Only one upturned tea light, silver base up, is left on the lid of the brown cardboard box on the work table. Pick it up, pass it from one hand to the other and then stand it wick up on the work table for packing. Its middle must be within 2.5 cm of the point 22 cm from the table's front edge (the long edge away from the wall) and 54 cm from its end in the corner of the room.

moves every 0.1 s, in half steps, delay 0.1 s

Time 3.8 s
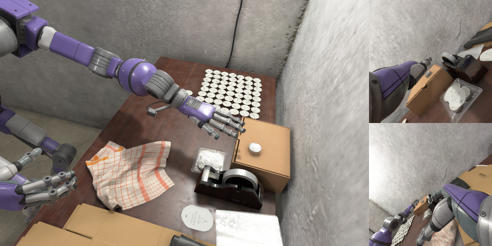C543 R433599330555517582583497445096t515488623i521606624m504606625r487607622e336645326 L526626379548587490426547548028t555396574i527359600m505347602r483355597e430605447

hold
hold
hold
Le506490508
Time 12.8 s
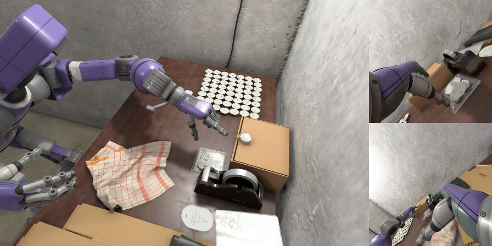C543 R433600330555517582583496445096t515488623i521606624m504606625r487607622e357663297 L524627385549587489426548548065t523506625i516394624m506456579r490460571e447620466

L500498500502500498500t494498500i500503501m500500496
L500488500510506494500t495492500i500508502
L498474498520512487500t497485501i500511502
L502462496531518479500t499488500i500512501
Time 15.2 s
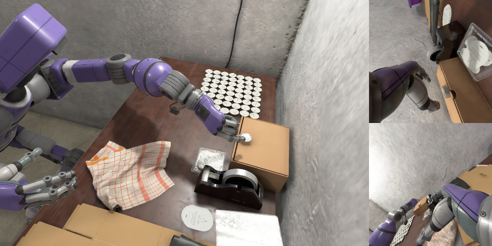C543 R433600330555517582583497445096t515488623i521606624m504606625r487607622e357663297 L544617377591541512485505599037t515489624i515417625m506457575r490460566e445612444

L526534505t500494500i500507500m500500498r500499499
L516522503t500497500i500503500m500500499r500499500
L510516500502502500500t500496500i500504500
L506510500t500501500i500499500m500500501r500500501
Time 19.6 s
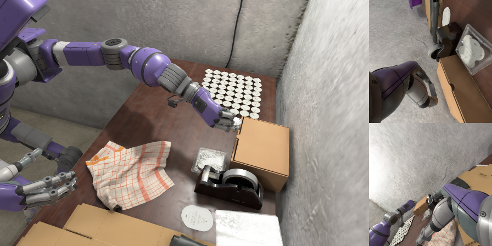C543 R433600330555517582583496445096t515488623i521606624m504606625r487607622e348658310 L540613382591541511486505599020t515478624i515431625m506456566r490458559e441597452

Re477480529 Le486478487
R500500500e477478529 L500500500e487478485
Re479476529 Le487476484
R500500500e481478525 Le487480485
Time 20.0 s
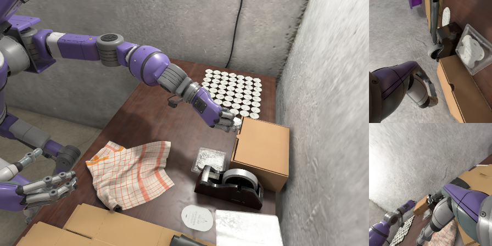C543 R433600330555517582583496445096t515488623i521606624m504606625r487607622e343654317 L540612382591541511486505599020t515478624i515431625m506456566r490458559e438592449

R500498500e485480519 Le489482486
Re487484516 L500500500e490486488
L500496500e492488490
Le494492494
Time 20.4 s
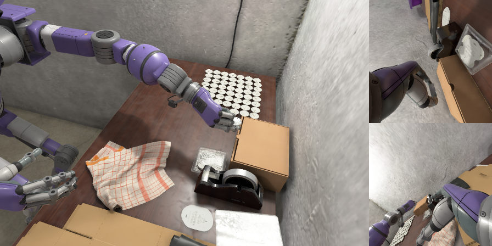C543 R433600330555517582583497445096t515488623i521606624m504606625r487607622e339649322 L540613382591541511486505599020t515478624i515431625m506456566r490458559e435588446

R500498500
hold
hold
hold
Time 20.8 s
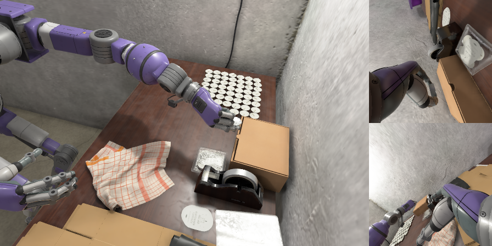C543 R433600330555517582583497445096t515488623i521606624m504606625r487607622e338649322 L540613382591541511486505599020t515478624i515431625m506456566r490458559e435588445

hold
Ri499500500m500491500r500498500
Ri497500500m500470494r500475500
Ri495500500m501447474r501445484
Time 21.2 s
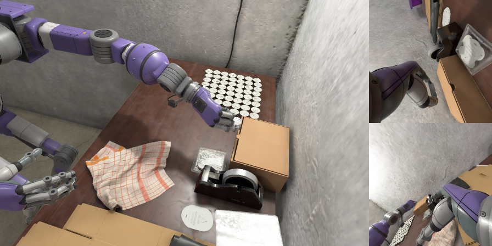C543 R433600330555517582583497445096t515488623i521606624m504601625r487605622e338649322 L540612382591541511486505599020t515478624i515431625m506456566r490458559e435588445

Ri495500500m502449453r502441459
Rm502470457r503462446
Rr501489464
Rr501499484
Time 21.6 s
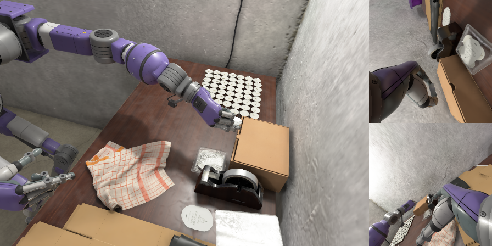C543 R433599330555517582583497445072t515488623i515605624m506544578r490540575e338649322 L540612382591541511486505599020t515478624i515431625m506456566r490458559e435588445

Rm500500498r500500495
hold
R510500508t500505502i500490502 L492500502494500502500
R531500523502500504500t500510502i500484502 L478500503482500507500
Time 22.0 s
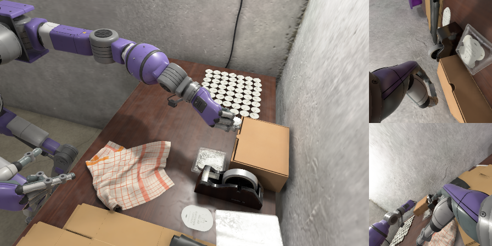C543 R434600330555517582583497445070t515489623i515603624m506544574r490540566e339649322 L540612382590541511486506599020t515478624i515431625m506456567r490458559e435588447

R555500542504502508500t500511501i500484501 L460500509466500513500
R574498557504502510500t500512500i500489500 L442496512451500518500
R576496567504502512500t500510500i500491500 L431492516441500522500
R571494571504502512500t500511500i500495500e577488521 L427488517437500524500t501493499i501506499r500500499
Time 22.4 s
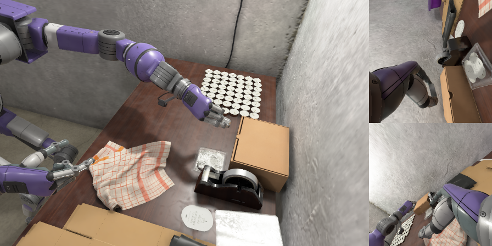C543 R447599341554519582583504444046t515504625i515585626m506544574r490540566e351647323 L528612383585553496483535592020t515478624i515431625m506456567r490458559e436597465

R559492572504502512500t500501500i500499500e573490529 L429490519437500522500t501492499i501507499m500500499
R551490572504502512500t500508500i500492500m500500499r500500499 L429492519439498522500t501491498i501509498m500500498r500499498
R542492568504502512500t500499500i500499500m501500500r500500501 L431496520441498522500t500490498i501510498m500500497r500499498
R534492567504502512500t500503500m500500501 L429496521439500524500t500489498i501511497r500499498
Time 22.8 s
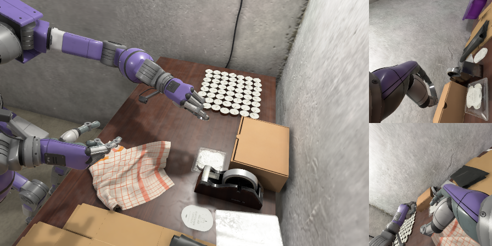C543 R459598356554521582581513443036t515510625i515579626m506544574r490540566e365644329 L513610387576558472474568569019t515477624i515431625m506456565r490457557e429615477

R526492565504502512500t500502500m500500501r500500501 L429498523437500524500
R520492563506502512500i500501500 L429498521437500522500t501489498m500499499
R516496561506502512500 L429500521439498522500r500500499
R512496558504502512500 L429502521437498524500
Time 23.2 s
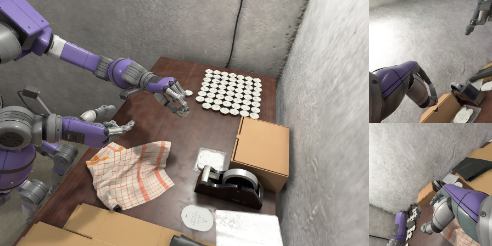C543 R463597370553523582579522443035t515512625i515581626m506544575r490540567e375642335 L498609391567551447461586534019t515478624i515431625m506455563r490457556e415636479

R508498556504500512500 L429502523437500524500
R506502554504500512500e529488521 L429502523437500524500
R506506550504502512500e522484505 L431502523439500522500
R506508546504502512500e518480495 L429504521437498524500
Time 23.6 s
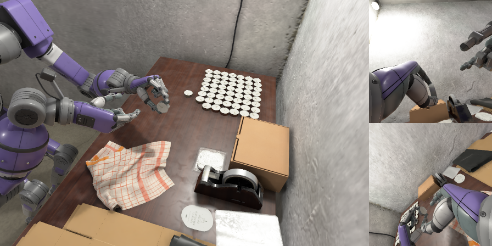C543 R465597381551526582576530443035t515512625i515581626m506544575r490540567e381640340 L483608395560533428447585495019t515478624i515431625m506455563r490457556e395653471

R505510538504502512500e514482491 L433504522441498522500
R503512530504500510500e510486494 L443504520451498518500
R503512522504500508500e506492498 L457502514461500515500
R503510514502500506500 L470502509472500511500
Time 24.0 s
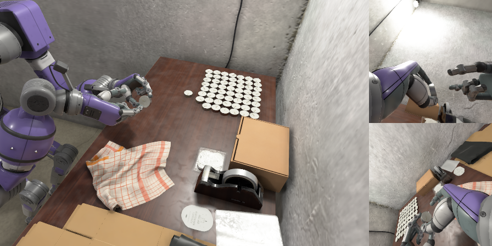C543 R465599388550527582574537443035t515512625i515581626m506544575r490540567e383637339 L472607399558515420438572468019t515478624i515431625m506455563r490457556e378661461

R504506508 L480502503482500507500t500490498i501509498
Lt500494499i501505499
L498500500t500495499i501504499m500501502r500501502
hold
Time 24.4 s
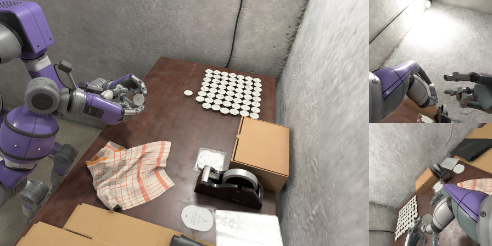C543 R466600389550528582573538443035t515512625i515581626m506544575r490540567e383636339 L468607400558509419435565460020t515478624i515431625m506455563r490457556e370662456

Lm500501503r500501503
R502506506
R505514516e498504502
R507522524e498500494
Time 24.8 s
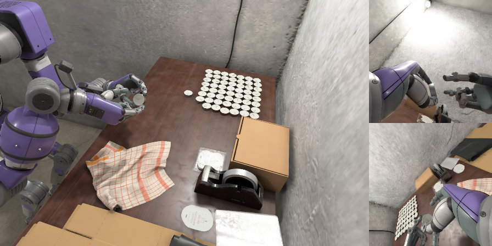C543 R466601390549528582573538443035t515512625i515581626m506544575r490540567e383637339 L468607400558509419435565461019t515478624i515430625m506456566r490458559e370662456

R509522524502500500500e498498492
R507520522t500499500e498502500
R505516518t500504500i500495500m500500499r500500499
R503512514t500501500i500498500
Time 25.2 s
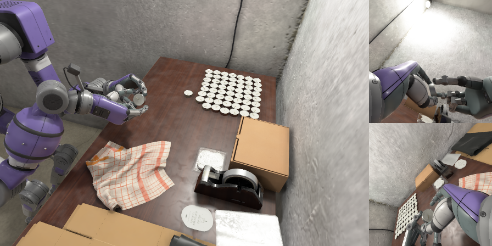C543 R468605395549527583573539444035t515512625i515581626m506544575r490540567e383637339 L468607400558509419435565461019t515478624i515430625m506456566r490458559e370662456

R502506508t500502500i500498500
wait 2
R500500500t500501500i500498500
Rt500505500i500495500
Ri500495500
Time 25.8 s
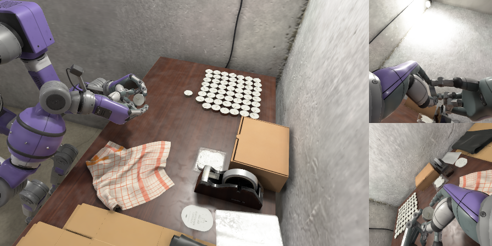C543 R468607396549527583573539444031t515514625i515578626m506544574r490540566e383638340 L468607400558509419435565461019t515478624i515430625m506456566r490458559e370662456

Rt500505500i500494500
Rt500505500i500494500
Rt500505500i500494500
Rt500505500i500499500
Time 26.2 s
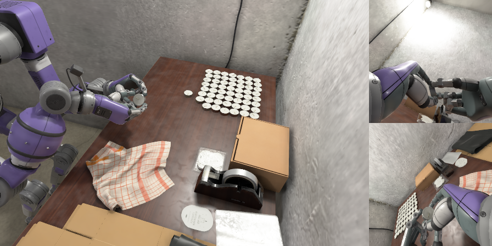C543 R468607396549527583573539444021t515521625i515571626m506543574r490540566e383638340 L468607400558509419435565461019t515478624i515430625m506456566r490458559e370662456

Rt500501499i500497499
Rt500505499i501493499
Rt500509498i501488498m500500497r500500497
Rt500512498i501486497 Lt501495500m500500501
Rm500500497r500500497
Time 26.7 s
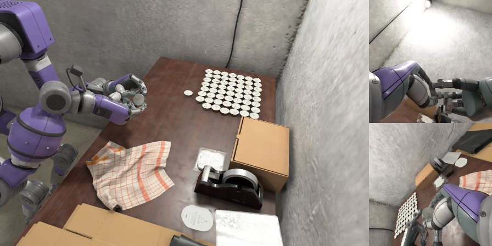C543 R468607396549527583573539444019t515523624i515569626m506544571r490540563e383638340 L468607400558509419435565461020t515478624i515430625m506456566r490458559e370662456

Rt501512498m500500497r500500497
Ri502487497m500500497
Rt501512497m500500497r500500497
Lt500496499i500504500
Rm500500497r500501497 Lt500498500i500501500
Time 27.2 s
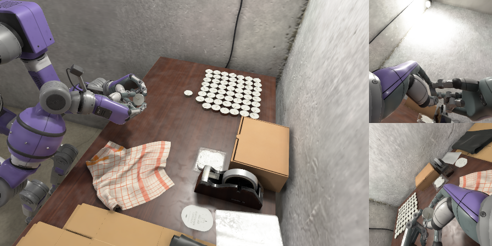C543 R468607396549527583573539444018t515523624i515569626m507544567r490540559e383638340 L468607400558509419435565461020t515478625i515430625m506456567r490458559e370662456

Lt500501500i500499500
Lt500501500
Rm500501498r500501498 Lt500502500i500498500
Lt500503500i500498500
Lt500506500i500495500m500500501r500500501
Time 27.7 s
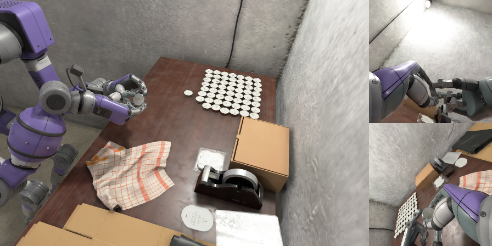C543 R468607396549527583573539444019t515523624i515569626m507544564r490542556e383638340 L468607400558509419435565461023t515481625i515428625m506456567r490458559e370662456

Lt500505500i500495500m500501504r500501504
Lt500503500i500496500m500501505r500501505
Li500498500m500500505r500501505
R500500500498500502500 L500500502i500498500
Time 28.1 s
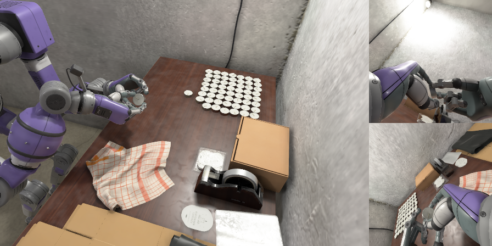C543 R468607396549527583573539444019t515523624i515569626m507545564r490542556e383638340 L468607400558509419435565461030t515485625i515423625m506457572r490459564e370662456

R502496496488500506500 L503508516t500505499i500494500m500500502r500500502
R504492492474502509500 L509520536t500504500r500500501
R518500495457504516500 L512522562m500500501
R536516501447504520500e562410488 L511516582
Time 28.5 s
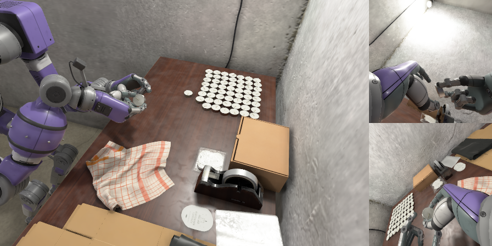C543 R469606395548540578571535438019t515523624i515569626m507545564r490542556e386634339 L469610405558509419435565461036t515489624i515418625m506457574r490459566e370662460

R554540514441506524500e564394490 L509504594
R563564518439506524500e559406522 L506494596
R565582528439506522500e552438562 L503486594
R563596530441506522500e543460584 L501480592
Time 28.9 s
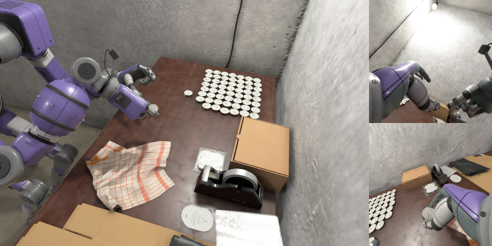C543 R480618397541576551564516425019t515523624i515569626m507545564r490542556e399615340 L471610425558509419435565461037t515489625i515417625m506456574r490460566e369660479

R547596526455504516500e527484575 L499478578
R531588519472502509500 L498478566
R516572511486500503500 L498484548
R508556508496500502500e498510512 L499488534
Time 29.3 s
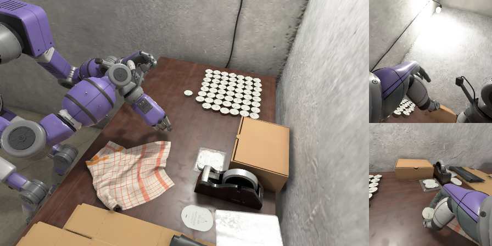C543 R489639401533591525561500421019t515523624i515569626m507545564r490542556e405611356 L470605441558509419435565461037t515489625i515417625m506456574r490460566e368653499

R502536502e500500498 L499494518
R500520500e500496494 L500498506
R500512500e500500496
R500508500
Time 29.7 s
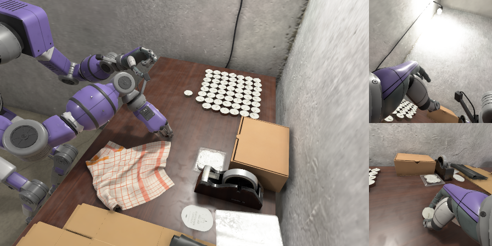C543 R489644401533591525561500420019t515523624i515569626m507545564r490542556e405611356 L470605444558509419435565461037t515489625i515417625m506456574r490460566e367651501

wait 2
Rt501507499i501493499r500501500
Rt500501500i500499500r500501500
Rt500499500i500501500r500499500
Rt500498500i500501500r500499500
Rt500498500i500502500
Rt500497500i500503500
Rt499492500i500509500m500499504r500499503
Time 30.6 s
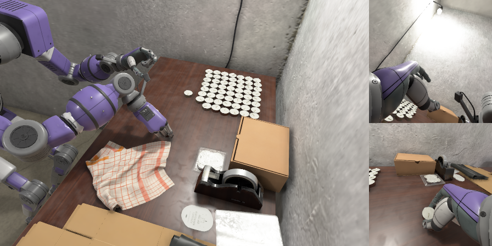C543 R489644401533591525561500421022t516521624i515571626m507545564r490542556e405611356 L470605444558509419435565461037t515489625i515417625m506456574r490460566e367651501

Rt499491500i500510500m500500506r500499505
Rt499491500i500510499m500500506r500499505
Rt498494500m500500506r500499506
R498498502t498491500i500505500m500499505r500499505
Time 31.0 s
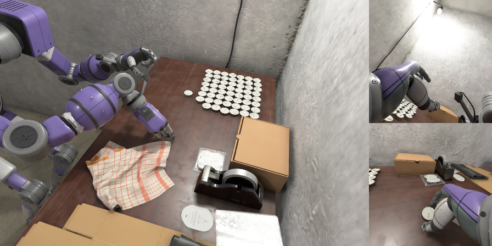C543 R489644401533591525561500420035t516513624i515582625m507544571r490540562e405611356 L470605444558509419435565461037t515489625i515417625m506456574r490460566e367651501

R498482502t498489500r500500504
R490460500500500494500
R472434495503500482500t500501500i500499500
R452422488507500472500t501505500i500499500e484502441
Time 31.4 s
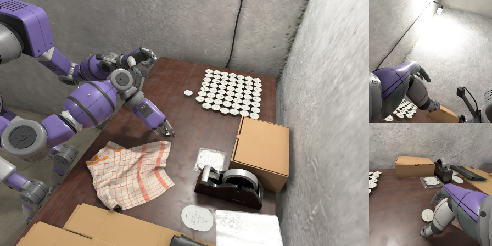C543 R487636401538589526561497420045t514504624i515585625m507543574r490540566e404611352 L470605444558509419435565461037t515489625i515417625m506456574r490460566e367651501

R436426486509500464500e475510429
R428438485507500462500e470516433
R438458488505500470500e474518451
R458474492505500480500e483512469
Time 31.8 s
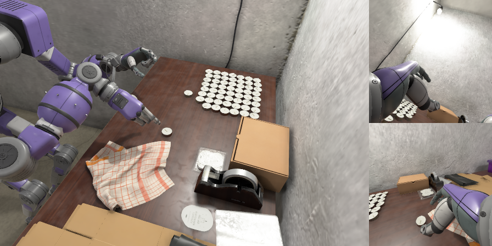C543 R474622398559575531559487420040t515508624i515584625m507543574r490540566e399613339 L470605444558509419435565461037t515489625i515417625m506456574r490460566e367651501

R480490497
hold
hold
hold
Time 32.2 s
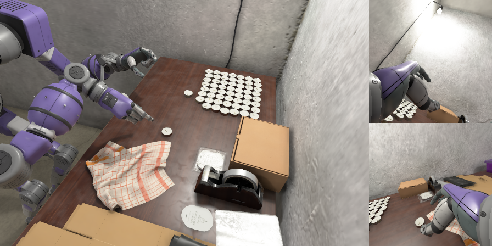C543 R472621398562572531558485420040t515509624i515584625m507543574r490540566e398614338 L470605444558509419435565461037t515489625i515417625m506456574r490460566e367651501

hold
hold
hold
hold
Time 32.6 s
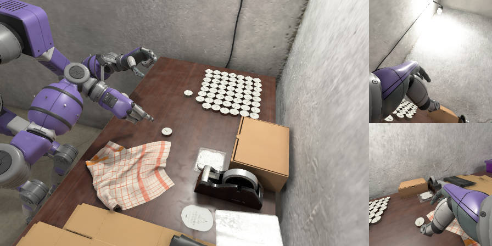C543 R472621398561572531558486420040t515509624i515584625m507543574r490540566e398614338 L470605444558509419435565461037t515489625i515417625m506456574r490460566e367651501

hold
hold
hold
hold
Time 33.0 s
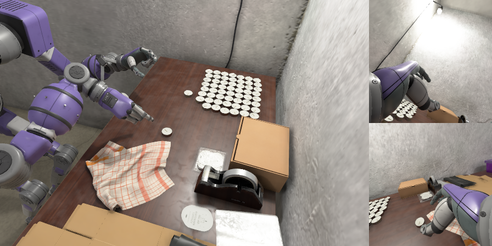C543 R472621398561572531558486420040t515509624i515584625m507543574r490540566e398614338 L470605444558509419435565461037t515489625i515417625m506456574r490460566e367651501

done
